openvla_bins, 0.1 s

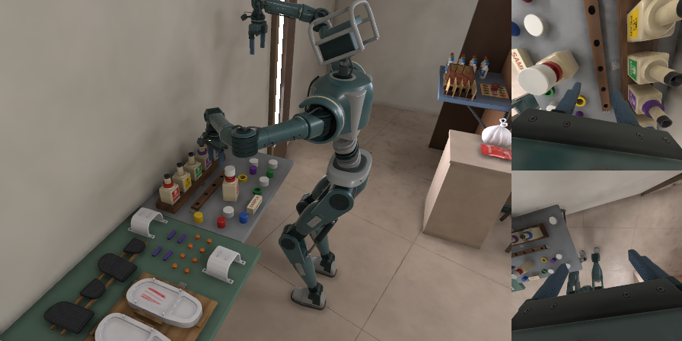R 9 -599 1738, -1 81 58, 42 -52 74, 110. L -169 -43 1503, -2 82 58, -69 -43 58, 57. Base. Camera 985, 1 -81 -58

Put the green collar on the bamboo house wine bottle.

128 128 128 128 128 128 255 148 136 134 128 128 129 131 128 128 128
